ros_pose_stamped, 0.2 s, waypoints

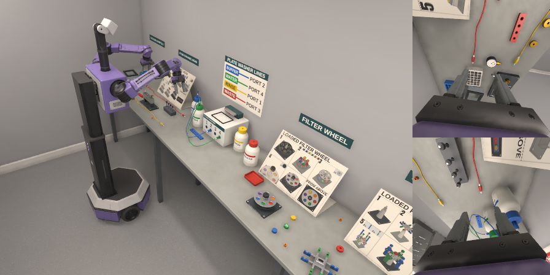R 552 -155 202, -1 -36 -93, 100 -1 0, 56. L 523 401 194, 0 28 -96, -100 0 0, 56. Base. Camera -483 -1840 1108, 51 65 -56, 81 -59 5
right_pose: {position: {x: 0.5524, y: -0.1551, z: 0.2021}, orientation: {x: 0.698, y: 0.693, z: -0.132, w: 0.128}}
right_gripper: {position: 0.0563}
left_pose: {position: {x: 0.5233, y: 0.4008, z: 0.1940}, orientation: {x: -0.700, y: 0.700, z: 0.103, w: 0.100}}
left_gripper: {position: 0.0563}
base: {forward: 0.0000, left: 0.0000, turn_left: 0.000}

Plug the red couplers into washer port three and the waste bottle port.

right_pose: {position: {x: 0.5578, y: -0.1523, z: 0.1359}, orientation: {x: 0.697, y: 0.692, z: -0.135, w: 0.134}}
left_pose: {position: {x: 0.5444, y: 0.4363, z: 0.1384}, orientation: {x: -0.697, y: 0.697, z: 0.119, w: 0.118}}
base: {forward: -0.0001, left: 0.0000, turn_left: -0.001}
